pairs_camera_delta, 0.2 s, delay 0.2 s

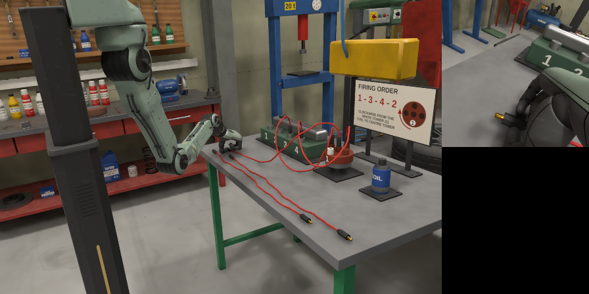R 47 23 1705, 0 81 59, 86 -30 41, 14, tips 23 33 128, 23 81 131, 8 52 89, -14 49 80. Base. Camera 575, -8 -94 -32

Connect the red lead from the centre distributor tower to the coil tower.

position x=+0 y=+3 z=+1 rotation rx=-0.1 ry=+0.1 rz=+0.0 grip=-6 thumb thumb_x=+0 thumb_y=+4 thumb_z=+1 index index_x=+1 index_y=-5 index_z=+0 middle middle_x=+0 middle_y=+0 middle_z=+0 ring ring_x=+0 ring_y=+0 ring_z=+0 | base forward=+0 left=+0 turn_left=+0.0
